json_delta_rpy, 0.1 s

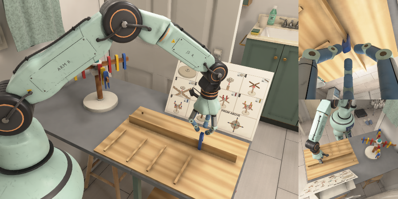R 241 -560 934, 0 0 -100, 12 -99 0, 27, tips 0 -21 147, 18 10 146, -18 11 146. Base. Camera -498 -434 1540, 83 10 -55, 12 -99 0

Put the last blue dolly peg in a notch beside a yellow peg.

{"arm": {"position": {"x": -0.1, "y": 0.1, "z": -5.9}, "grip": 0.13, "thumb": {"thumb_x": 0.0, "thumb_y": 2.5, "thumb_z": 0.0}, "index": {"index_x": -1.4, "index_y": -1.0, "index_z": 0.5}, "middle": {"middle_x": 2.0, "middle_y": -1.0, "middle_z": 0.5}}}
